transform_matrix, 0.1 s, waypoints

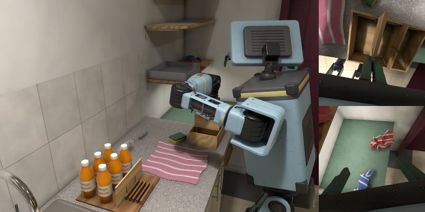R 407 -550 1284, 35 -50 -79, -82 -58 0, 110. L 344 -71 1081, 0 -1 -100, 18 -98 1, 5. Base. Camera -213 1161 1659, 56 -75 -36, -81 -59 -2
right matrix: 0.458 -0.816 0.353 0.407 -0.644 -0.578 -0.501 -0.550 0.612 0.002 -0.791 1.284; gripper: 0.110
left matrix: 0.984 0.176 0.001 0.344 0.176 -0.984 -0.006 -0.071 0.000 0.006 -1.000 1.081; gripper: 0.005
base: 0.000 0.000 0.000

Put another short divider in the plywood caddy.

right matrix: 0.459 -0.815 0.355 0.407 -0.644 -0.580 -0.499 -0.550 0.612 0.000 -0.791 1.284
left matrix: 0.983 0.182 -0.006 0.344 0.182 -0.983 -0.002 -0.071 -0.006 0.001 -1.000 1.072; gripper: 0.000
base: 0.000 0.000 0.001
